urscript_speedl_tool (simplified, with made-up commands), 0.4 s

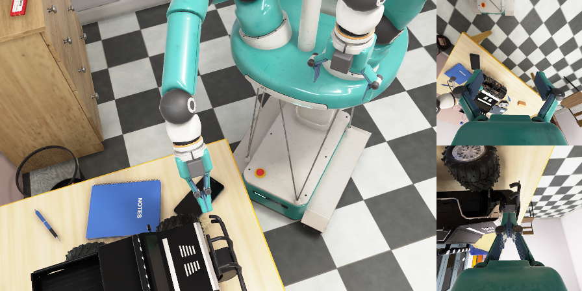R -96 883 414, 17 81 -56, 96 0 30, 0. L 186 671 553, 0 100 0, 86 0 -51, 96. Camera 1083, -6 84 54, 100 8 0

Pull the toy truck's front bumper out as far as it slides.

right: speedl(in_tool([0.002, 0.001, 0.064, 0.00, 0.00, 0.00]), a=5)
right: rq_move(255)
left: speedl(in_tool([0.000, 0.000, 0.000, 0.00, 0.00, 0.00]), a=5)
left: rq_move(0)
